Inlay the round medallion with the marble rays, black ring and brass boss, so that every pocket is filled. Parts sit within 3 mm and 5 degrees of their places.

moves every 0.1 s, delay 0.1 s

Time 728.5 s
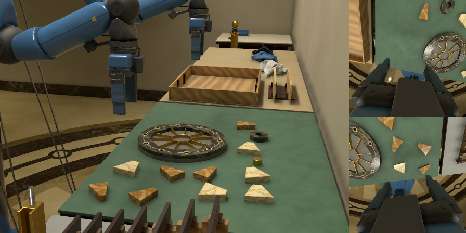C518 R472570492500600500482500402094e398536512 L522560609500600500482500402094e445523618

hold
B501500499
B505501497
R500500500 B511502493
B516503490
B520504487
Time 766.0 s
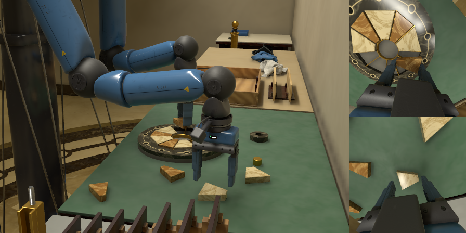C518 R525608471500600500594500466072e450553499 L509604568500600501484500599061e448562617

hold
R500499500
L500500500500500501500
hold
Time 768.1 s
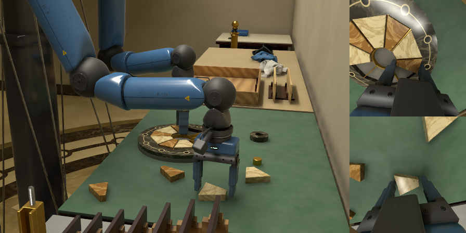C518 R525614471500600500594500467072e450553499 L508611567499600500491500600061e447562618

hold
hold
hold
hold
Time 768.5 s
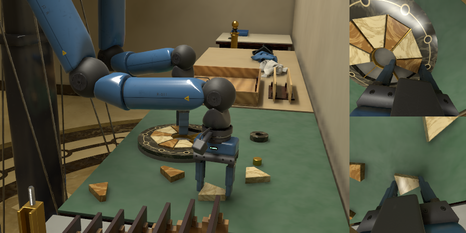C518 R525614471500600500594500467058e450553499 L508611567500600500491500600067e447562618

R500496500 L500498500
R500489500 L500495500
R500483502500502500500 L500492503500499500508
R500480505500506500500 L500491506500496499500
R499482511500511500500 L501493512500492500500
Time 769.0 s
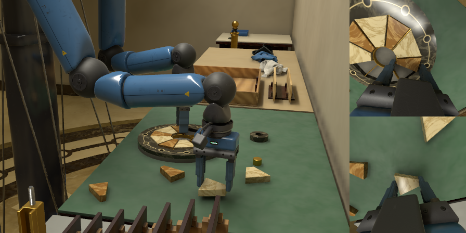C518 R525610471500600500594500466058e450553499 L508609568499600500491500600067e447562618

R498486517500515500500 L503494520500489500500
R497490524500517500500 L505495528500487500500
R496493530500518500500 L505497535501486500500
R496496535500518500500 L506499540501486500500
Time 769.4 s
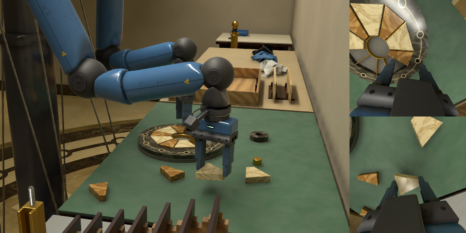C518 R524604478500600500584500446058e448554502 L510606576500600499475501597070e443562619

R496498537501517501500 L507500543500487500500
R496499537501517500500 L507500543500487500500
R496500537500517500500 L506500540501487500500
R496500538500518500500 L505500534501487500500
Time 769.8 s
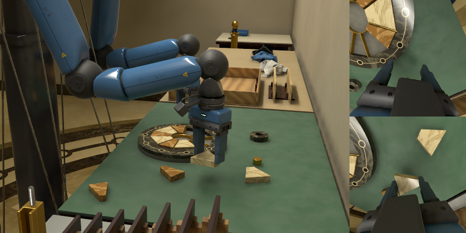C518 R523602495500600500567500426058e445556508 L513606595499600499455501589075e438561617

R496499538500518500500 L504500527501486500500
R495500538501518500500 L503500520501488499500
R496500537501518500500 L502499512501491499500
R496499537500517500500 L501499506501495500500
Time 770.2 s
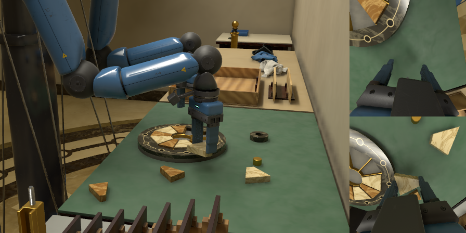C518 R521603512500600500544499410058e442557513 L515606607500600499438500579075e437561614

R496499538500517500500 L501500502500498500500
R496499538501518500500
R496499537501518500500
R496500537501517500500
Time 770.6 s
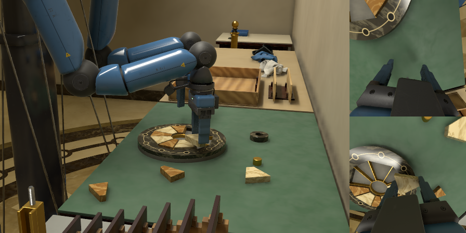C518 R520603529500600500518500402058e441557517 L515606609500600500434500575075e437561613

R496500538500517500500
R496499538500518500500
R496500537501518500500
R496501535501518500500
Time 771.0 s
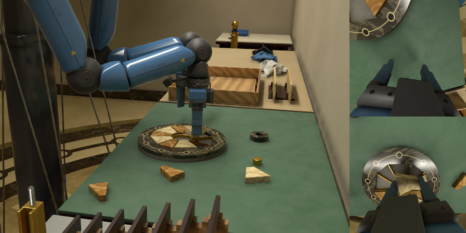C518 R518603546500600499491499400058e443557523 L515606609500600500434500575075e437561613

R496501532500518500500
R497502526500517500500
R498503520501517500500
R499503514501515500500
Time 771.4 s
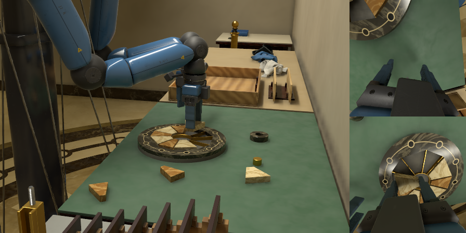C518 R517604560500600499464499407058e444555528 L515606609500600500434500575075e437561613

R499502508500510500500 L500499500
R499501504500506500500
hold
hold
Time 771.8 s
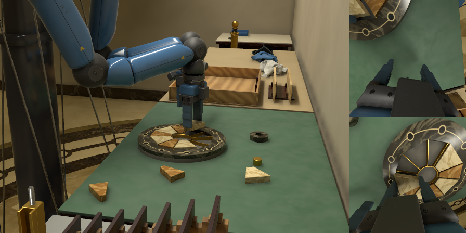C518 R516605564500600500449500414058e445555529 L515606609500600500434500575075e437561613

hold
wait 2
R500503500
R500508500
R499510500500499500500
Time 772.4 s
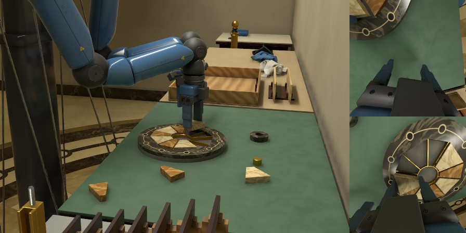C518 R517606564500600500448500414058e445555529 L515606609500600500434500575075e437561613

R499509500
R500507501
R500506500
R500504500
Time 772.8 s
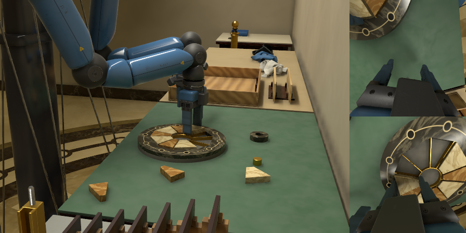C518 R516610564500600500449500414058e445555529 L515606609500600500434500575075e437561613

hold
R500500500
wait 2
R500500500500500500510
R500500500500500500506
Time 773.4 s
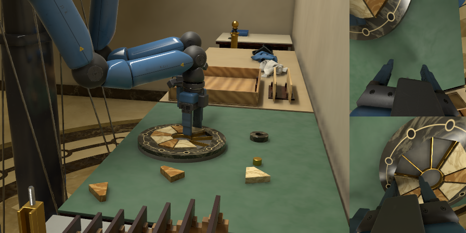C518 R516611564500600500449500414058e445555529 L515606609500600500434500575075e437561613

hold
hold
hold
hold
R500498500
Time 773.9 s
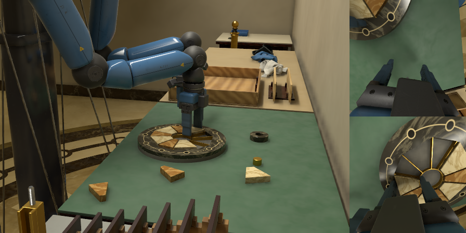C518 R516611564500600500449500414064e445555529 L515606609500600500434500575075e437561613

R500495500
R498492498500499500511
R496491494500497500500
R492492487500494500500 L499500497
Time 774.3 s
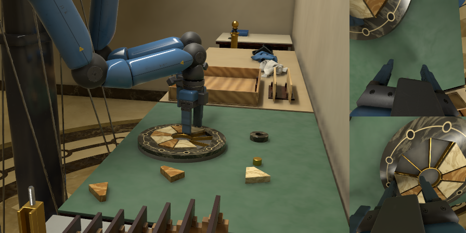C518 R516609564500600500450500413064e444555529 L515606609500600500434500575075e437561613

R488493480500492500500 L499500490
R483496471500491500500 L498499481
R479497464500490500500 L496499472
R475498459500490500500 L495500463
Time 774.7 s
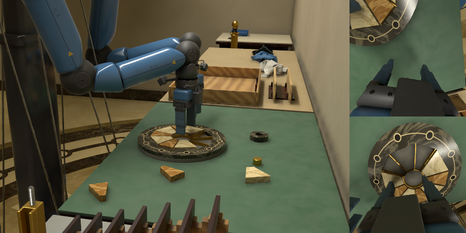C518 R510606553500600500462500408075e438558524 L515606603500600500434500575075e437561615

R474500456500490500500 L494500456
R473501454499490500500 L494500451
R473500454499490500500 L494500448
R473500455499490501500 L494499447
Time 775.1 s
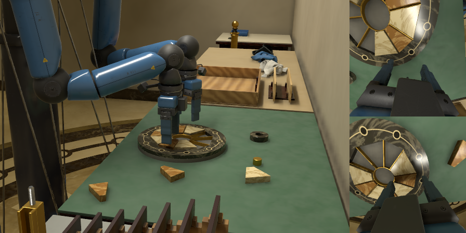C518 R497606533501600500477500403075e423562516 L512606582500600500434500575075e441561618

R473500455500491501500 L493499447
R473500454500491500500 L493500447
R473501454499490500500 L494500447
R473501454499490500500 L494499446
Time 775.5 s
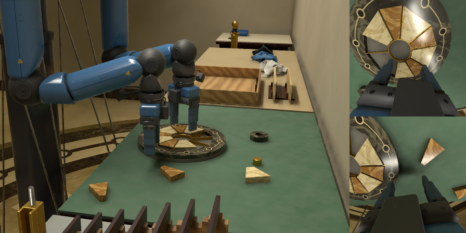C518 R485606513500600501491501400075e408562513 L508606559500600500434500575075e451562615

R474500454499490500500 L494499446
R474500454499490500500 L494500447
R473501453499490500500 L494500447
R474502455499491501500 L494499447
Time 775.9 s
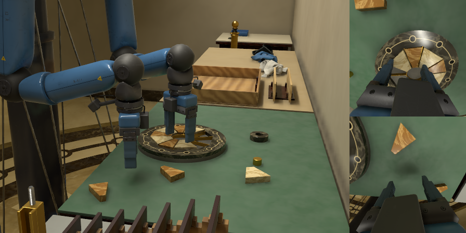C518 R473606493501600501507501400075e398561517 L505606535500600500434500575075e460562602

R477502458499491501500 L494500447
R480503464499490500500 L494501449
R484504471499490500500 L494501453
R488504479499491500500 L495501460
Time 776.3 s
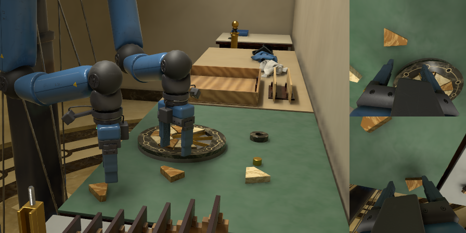C518 R462607476501600501522501402075e398561523 L502607512500600500434500575075e467557585

R493503486499494501500 L497502468
R496501493499496501500 L498503477
R499500498 L498502486
L499501493
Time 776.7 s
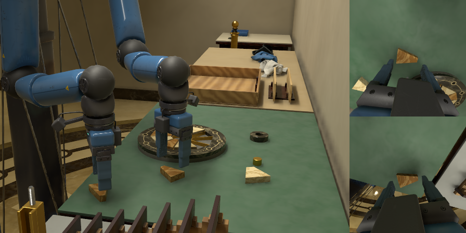C518 R459608471500600500531500405075e400561523 L500608499500600500434500575075e470552573

L500500498
L500499500500500500500
hold
hold
L500505501
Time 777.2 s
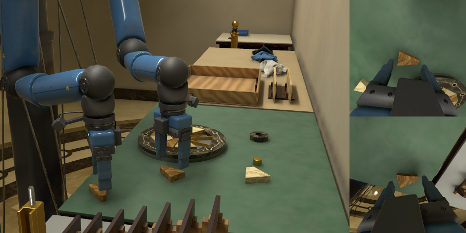C518 R459608471500600500531500405075e400561523 L500608498500600500434500575075e470551572

L500511501500501500500
L499512501
L500510500
L500508500
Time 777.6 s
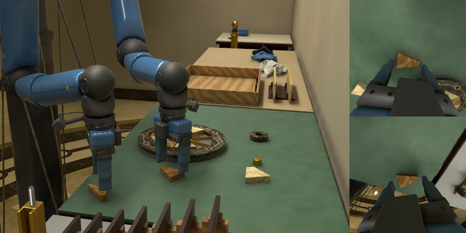C518 R459608471500600500531500405075e400561523 L500612498500600500435500576075e470551572

L500505500
hold
hold
L500499500500500500474
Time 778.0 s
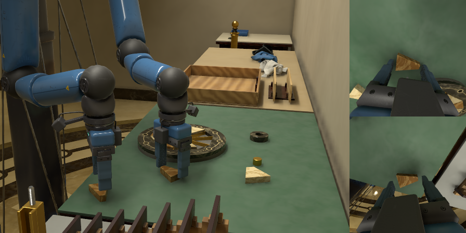C518 R459608471500600500531500405075e400561523 L500614498500600500435500576075e470551572

hold
hold
L500500500
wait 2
L500499500
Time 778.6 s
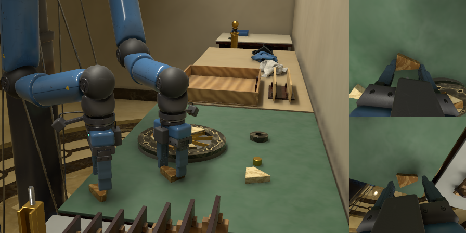C518 R459608471500600500531500405075e400561523 L500614498500600500435500576061e470551572

L500492500
L500485501
L502482504
L504482509
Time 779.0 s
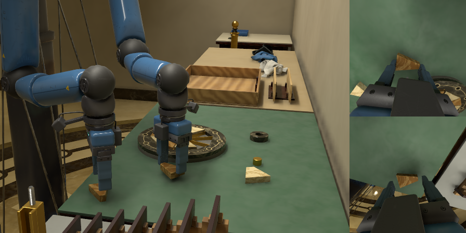C518 R459608471500600500531500405075e400561523 L500611498500600500435500576061e470552572

L507484518
L511488526
L515492534
L518495541
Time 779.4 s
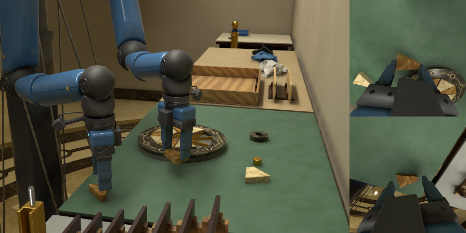C518 R459608471500600500531500405075e400561523 L503604506500600500435500576061e470554578

L520498545
L520500546
L519502543
L516503537
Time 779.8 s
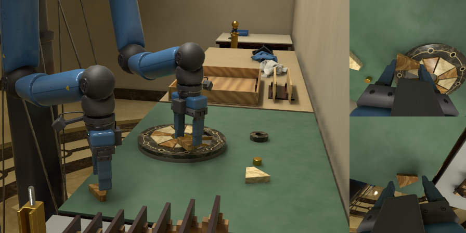C518 R459608471500600500531500405075e400561523 L512603525500600500435500576061e468558590

L512503529
L509503522500499500500
L506503514
L504502507
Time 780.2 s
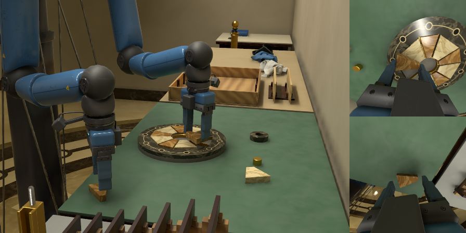C518 R459608471500600500531500405075e400561523 L518604539500600499435500576061e467560598

L502500503
hold
hold
hold
hold
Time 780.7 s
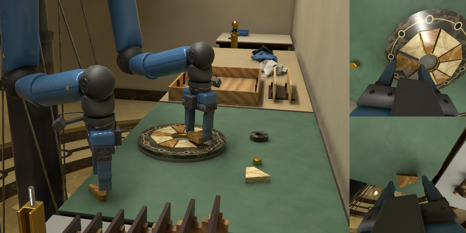C518 R459608471500600500531500405075e400561523 L519605541500600500434500575061e466560599

R500504500 L499504500
R500508500 L499508500500501500500
R500509500 L500509500
R500509501 L500509500
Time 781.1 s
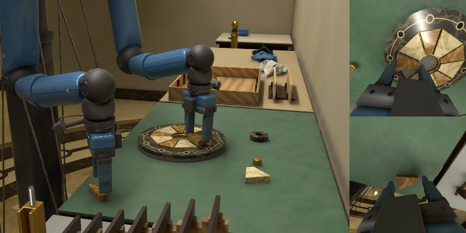C518 R459610471500600500531500405075e400561524 L519607541500600500435500576061e466561599

R500508501 L500508501
R500507500 L500506500
R500504500 L500504500
R500502500 L500502500
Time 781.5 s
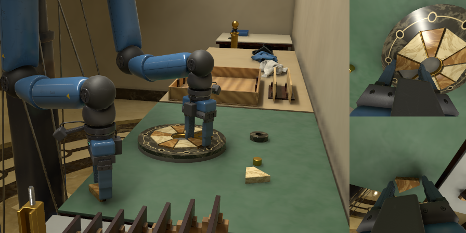C518 R459614471500600500531500405075e400561524 L519611541500600500435500576061e466561599

hold
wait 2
R500499500500500500474 L500500500500500500510
L500500500500500500506
R500500500
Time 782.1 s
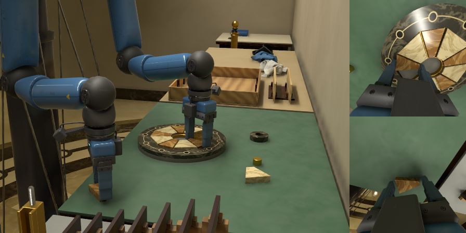C518 R460614471500600500531500405074e399561524 L519611541500600500435500576061e466561599

hold
hold
hold
R500496500 L499498500
R500489500 L499495500
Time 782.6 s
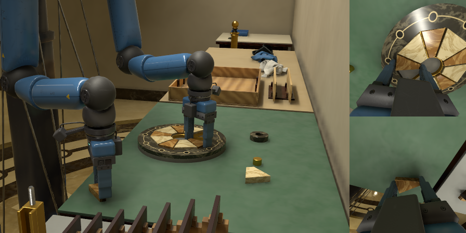C518 R460614471500600500531500405061e399561524 L519611541500600500435500576067e466561599

R502483502500502500500 L501492502500498500505
R504481506500506500500 L504491506500495500500
R508483512500511500500 L508492513500491500500
R513486519500515500500 L513494520500487500500
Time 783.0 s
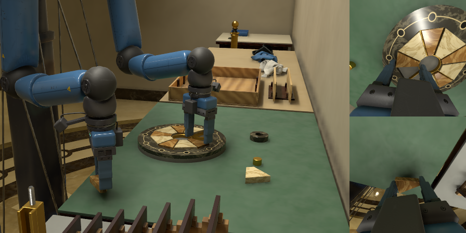C518 R460608473500600500526500404061e400561523 L520608542500600500432500574067e466561599

R519489526500517500500 L518496527500485500500
R524493533501517500500 L523497534501485500500
R528496538501517499500 L526498540501485500500
R530499541500517499500 L528499542500485500500
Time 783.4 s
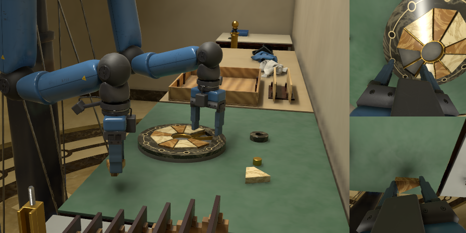C518 R469603484500600500502500400061e399561519 L528606553500600500418500557072e466561602

R531500543501517500500 L528500544500485500500
R531499543501518500500 L528500544501485500500
R531500543501518500500 L529500544501485499500
R532500543501517500500 L529500543500485499500
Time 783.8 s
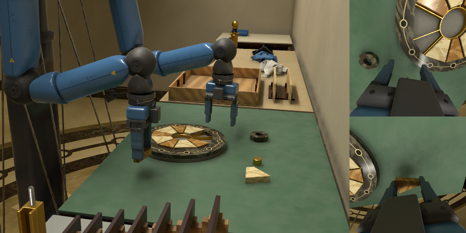C518 R482602502500600499475499403061e405562514 L541606573499600500407499536072e469561605

R532500543501517499500 L528500542500485500500
R531500543501518499500 L526499539501485500500
R532499543501518500500 L522500534501485500500
R532499543500517500500 L517500527501485500500
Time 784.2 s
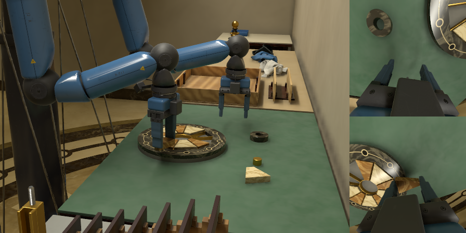C518 R496603521500600500450500413061e419562514 L553606591499600499401499514072e476559608

R531500543500517500500 L512499519501487499500
R531500543501518499500 L508499512500490499500
R530500540501518499500 L504500506500494500500
R528502536501517499500
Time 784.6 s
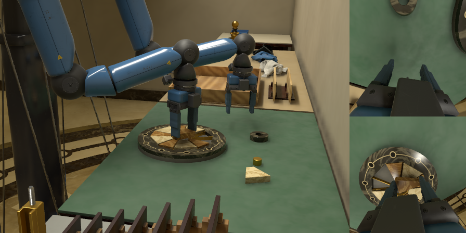C518 R510603540500600499429499430061e435559519 L559606600500600500400500494072e481558609

R523503530501517500500 L500499500
R517503523500518500500
R512502515500515499500
R507502509501510499500
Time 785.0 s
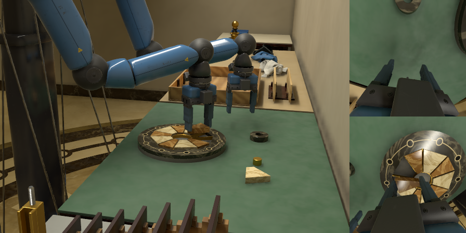C518 R521604553500600500412499452061e446555526 L560606601500600500400500492072e481558609

R503501504501506500500
R501500501500502500500
L500500500500499500500
hold
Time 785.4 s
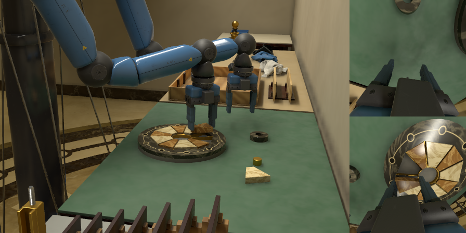C518 R523605556500600500408500461061e449553527 L560606601500600500400500492072e481558609

hold
hold
R499503501
R499508501
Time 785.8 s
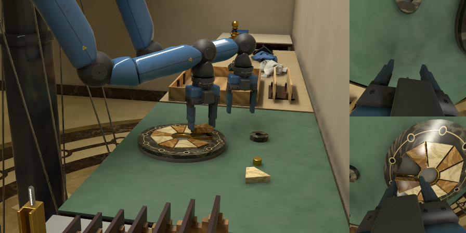C518 R523605556500600500408500461061e448553527 L560606601500600500400500491072e481558609

R500509501
R500508501
R500507500
R500506500
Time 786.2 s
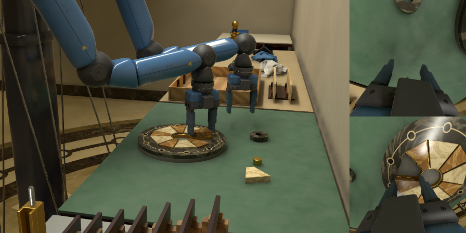C518 R523609556500600500408500461061e448554527 L560606601500600500400500491072e481558609

R500504500
R499502500
hold
R500500500
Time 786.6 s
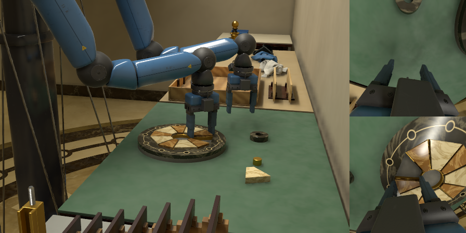C518 R523611556500600500408500461061e448554527 L560606601500600500400500491072e481558609

hold
hold
R500500500500500500510
R500500500500500500506
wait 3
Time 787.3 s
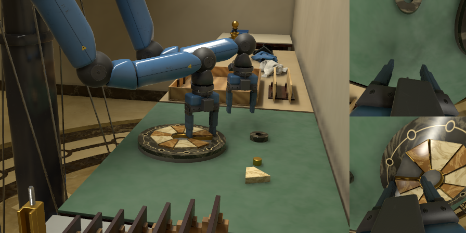C518 R523611556500600500408500461071e448554527 L560606601500600500400500491072e481558609

hold
R500498500 L501499496
R500495500 L503499491
R501492499500498500505 L505500483
